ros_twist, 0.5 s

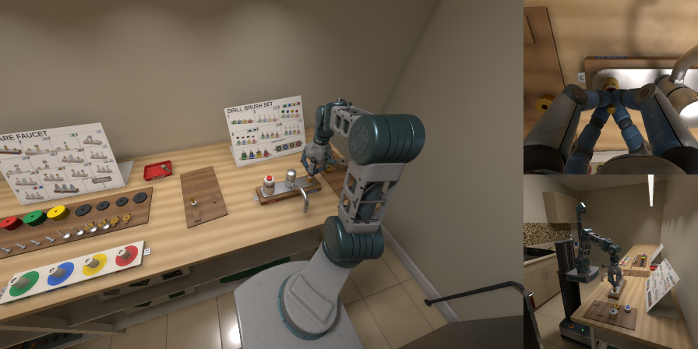R 490 -227 112, 0 0 -100, 70 72 0, 5, tips 0 -11 157, 12 0 157, 0 12 157, -11 0 157. Base. Head -16 47. Camera 17 141 683, 65 -19 -73, -28 -96 0

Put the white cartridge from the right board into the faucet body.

twist: {linear: {x: 0.000, y: 0.000, z: -0.016}, angular: {x: 0.00, y: 0.00, z: 0.00}}
gripper: {position: 0.000}
thumb: {thumb_x: 0.000, thumb_y: 0.000, thumb_z: 0.000}
index: {index_x: 0.000, index_y: 0.000, index_z: 0.000}
middle: {middle_x: 0.000, middle_y: 0.000, middle_z: 0.000}
ring: {ring_x: 0.000, ring_y: 0.000, ring_z: 0.000}
cmd_vel: {linear: {x: 0.000, y: 0.000}, angular: {z: 0.000}}
head: {pan: 0.00, tilt: 0.00}
